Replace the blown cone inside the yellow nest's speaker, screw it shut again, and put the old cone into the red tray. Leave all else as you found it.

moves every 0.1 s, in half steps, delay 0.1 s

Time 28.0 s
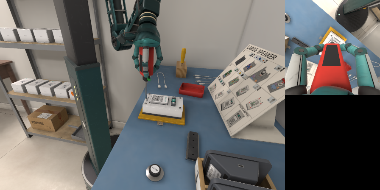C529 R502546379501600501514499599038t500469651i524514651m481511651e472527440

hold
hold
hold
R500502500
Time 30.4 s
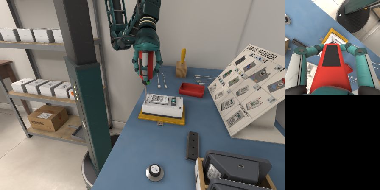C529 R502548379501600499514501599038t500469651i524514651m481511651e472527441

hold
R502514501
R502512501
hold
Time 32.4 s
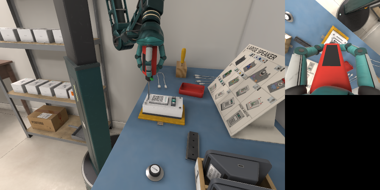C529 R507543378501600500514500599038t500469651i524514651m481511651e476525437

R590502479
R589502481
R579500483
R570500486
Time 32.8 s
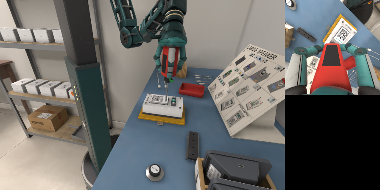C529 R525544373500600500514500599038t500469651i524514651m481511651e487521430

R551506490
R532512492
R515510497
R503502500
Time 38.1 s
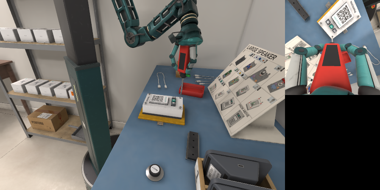C529 R541546391501600500486501599038t500469651i524514651m481511651e489522438

hold
hold
R500500500
R498510499
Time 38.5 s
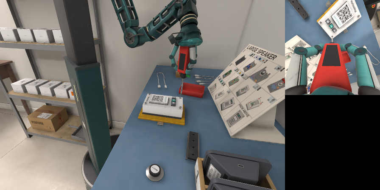C529 R541546391502600500486500599038t500469651i524514651m481511651e489522438

R498520499
R500528500499500502500
R500530500
R500530500
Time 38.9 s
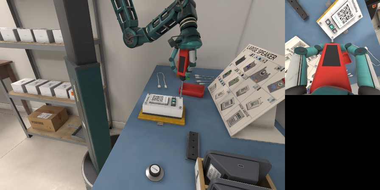C529 R541549391501600500486501599038t500469651i525514651m481511651e488523438

R500530500
hold
hold
hold
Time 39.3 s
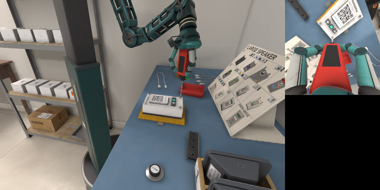C529 R541549391502600499486501599038t500469651i525514651m481511651e488523438

R500526500
R502520501
R502518501
R500516500
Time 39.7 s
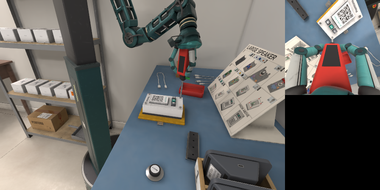C529 R541549391502600499487501599038t500469651i524514651m481511651e489523438

R500516500
hold
hold
hold
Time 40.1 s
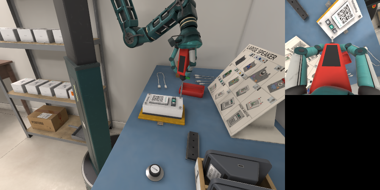C529 R541549391501600499487501599038t500469651i524514651m481511651e489523438

hold
hold
hold
R500516500
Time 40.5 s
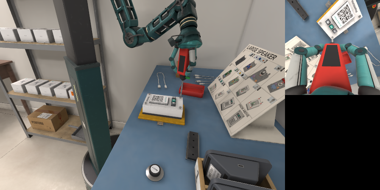C529 R541548391502600499487501599038t500469651i524514651m481511651e489522438

hold
hold
hold
hold
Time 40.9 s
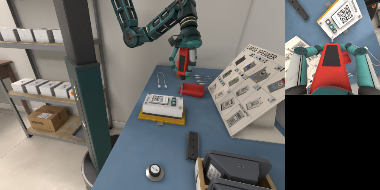C529 R541548391501600500487501599038t500469651i524514651m481511651e489522438

hold
hold
hold
hold
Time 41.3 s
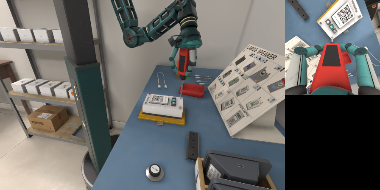C529 R541548391501600499487501599038t500469651i524514651m481511651e489523438

hold
hold
hold
R499514502
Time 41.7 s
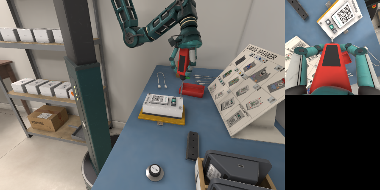C529 R541548391502600499487501599038t500469651i524514651m481511651e489523438

hold
hold
hold
R500504500
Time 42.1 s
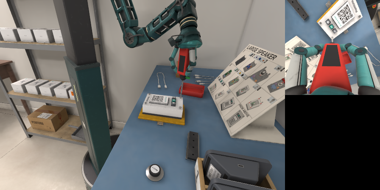C529 R541548391502600499487501599038t500469651i524514651m481511651e489523438

R500494500
R501484498
R501476498
hold
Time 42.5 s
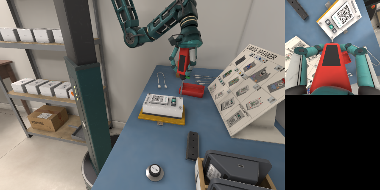C529 R541547391501600500486500599038t500469651i524514651m481511651e489522438

R496492502
hold
R500498500
hold
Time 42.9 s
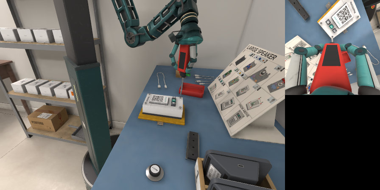C529 R541545391501600500486501599038t500469651i524514651m481511651e490522437

hold
R504474514500498500500
R514454531500494500500
R529462564502490501500
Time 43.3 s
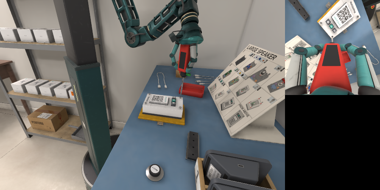C529 R542544391501600500486500599038t500469651i524514651m481511651e491522437

R541484591502486501500
R548496604503484500500
R547498606503482500500
R547496606501482498500
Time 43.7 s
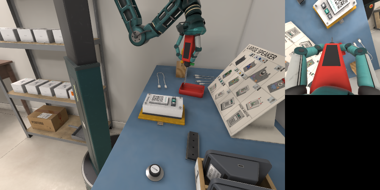C529 R550539408501600501477500597038t500469651i524514651m481511651e495521442

R545494604500482497500
R545494604501484496500
R544494606501484496500
R541496606501482496500
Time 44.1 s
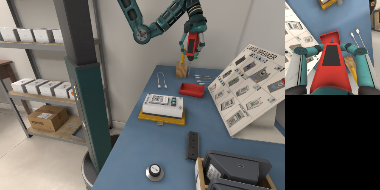C529 R560538431502600500464500593038t500469651i524514651m481511651e499520451

R540494608500482497500
R537492608501484498500
R533490610502484497500
R531488609502486497500
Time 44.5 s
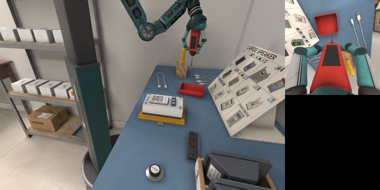C529 R568537454504600500453501588038t500469651i524514651m481511651e504517460

R531486609501488498500
R530482610501488498500
R527480611502488497500
R523482610502488497500
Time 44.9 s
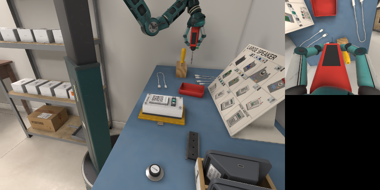C529 R575535477505600501444502583038t500469651i524514651m481511651e510512472

R519484609502486497500
R510488610501486498500
R501494612500484500500
R486506611499482504500
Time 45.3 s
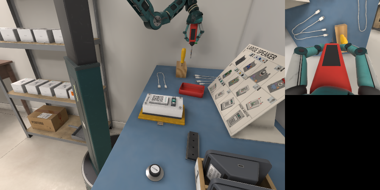C529 R580532501506600503437502577038t500469651i524514651m481511651e514505484

R475518605498480506500
R473530586498482506500
R478538564499488504500
R487542533499494502500
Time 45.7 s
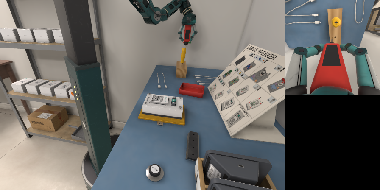C529 R575536523502600501427501568038t500469651i524514651m481511651e512499495

R495538509
R500522497
R500506497
hold
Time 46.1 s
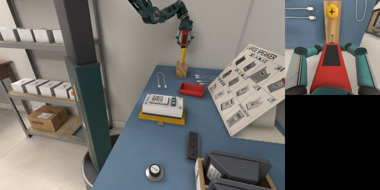C529 R574544527501600500425501566038t500469651i524514651m481511651e511499496

hold
hold
hold
R500508497
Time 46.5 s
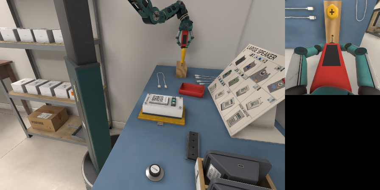C529 R574544527501600501425501566038t500469651i524514651m481511651e511499496

R498518496
R498522496
R498522499
R498530499
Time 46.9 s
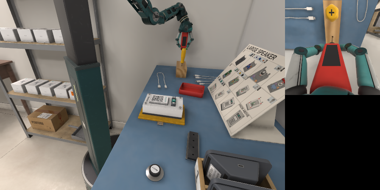C529 R574548527501600500425501566038t500469651i524514651m481511651e510500495

R497540500
R500546500
R500548500
R500544500
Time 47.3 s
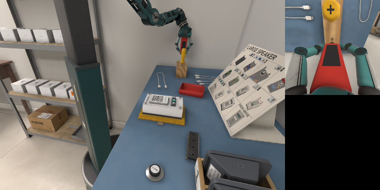C529 R573556527501600500425501566038t500469651i524514651m481511651e510501495

R500534500
R500518500
hold
hold
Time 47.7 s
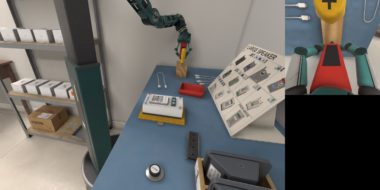C529 R574564527501600500425501566038t500469651i524514651m481511651e510501495

Rt500524490i470482482m528483481
Rt500509497i489493496m511494495
Rt500499500i500500501m499500500
R499500502t500499500i501500500
Rt500499500i501501500m499501500
Rt500499499i501501499m499501499
Rt500495500i505503500m494504500
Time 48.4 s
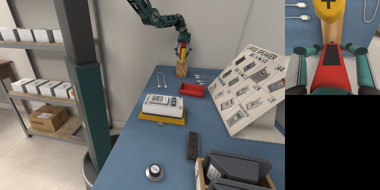C529 R573564527501600501425501566043t500465652i527515652m479512652e510501495

Rt500489500i510506500m486508500
R498500499t500491501i508505500
Rt500496500i505503500
Rt500502500
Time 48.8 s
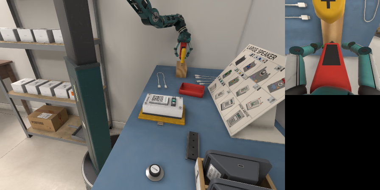C529 R573564527501600501425501566063t500456652i534520652m468518652e510501495

Rt500503500
hold
hold
hold
R500482500t500494500i505503500m494504500
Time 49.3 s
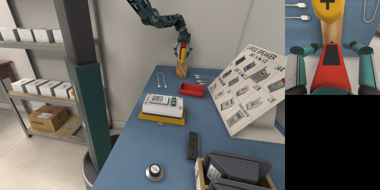C529 R573564527501600500425501566066t500459652i536521652m465520652e510501495

R500458500t500488500i510506500m489506500
R500434500t500484500i514508500m485509500
R501416498t500482500i516509500m484509500
R501408498t500482500i516510500m484509500
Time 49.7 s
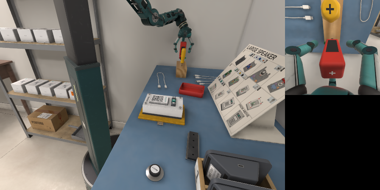C529 R573553527501600501425501566092t500445652i546527652m453527652e509501495

R500408500t500482500i517510500m484509500
R500412500t500484500i514508500m486508500
R499420492500500500500
R495450455504506495500
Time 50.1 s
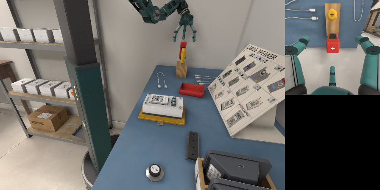C529 R573534526502600501425501566136t500423652i566538653m434538653e512498497

R489480417506514489500
R482508394507520485500t500501500
R480524387507520485500
R477532390504522488500
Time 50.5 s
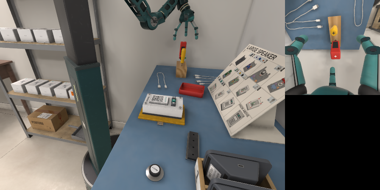C529 R571531509511599505433504574141t500421652i568539653m432539652e508506488

R475534393502524491500
R472536394502526494500
R471538395502528497500
R469538397501530498500
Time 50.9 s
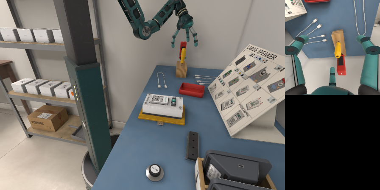C529 R565538486518598505447505585141t500421652i568539653m432539652e498518474

R469538397501530498500
R469538397502532501500
R466536397500534503500
R465534399500534503500
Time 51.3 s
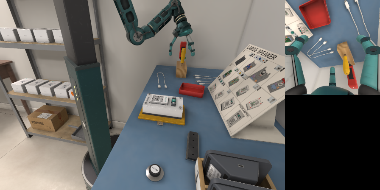C529 R559546464519598503468503595141t500421652i568539653m432539652e489524463

R464534397501534506500
R462532396501536506500
R462530396501538506500
R462528396502540507500
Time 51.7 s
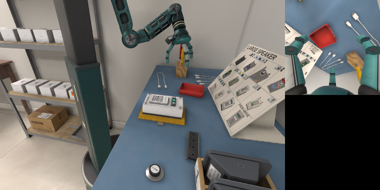C529 R551553442517599500493501600141t500421652i568539653m432539652e482526456

R461528398501540508500
R461528398501540508500
R461528398501540508500
R462528396503540510500
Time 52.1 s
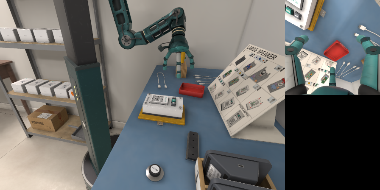C529 R542559420511599498523499597141t500421652i568539653m432539652e480526451

R462528396503542510500
R461528395502542507500
R459526397502542507500
R462524406501538508500
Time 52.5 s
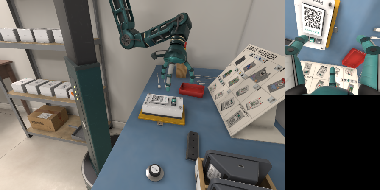C529 R533566398505600499551498586141t500421652i568539653m432539652e483525444

R466522420501532508500
R478526447501522506500
R490530474499512502500
R498520493
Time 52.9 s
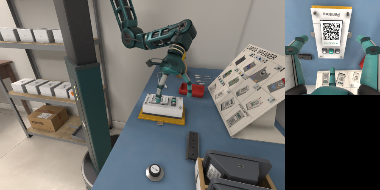C529 R527571383500600501568499573141t500421652i568539653m432539652e487523435

R500506500
hold
hold
hold
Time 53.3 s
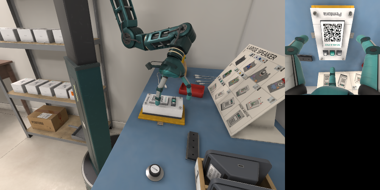C529 R527573383500600500569500573141t500421652i568539653m432539652e487523435

R500518500t500503500i498499500m503498500
R502536501t500505500i496498500m505497500
R502538501i496498500m504498500
R500532500t500508502i489494502m511494502
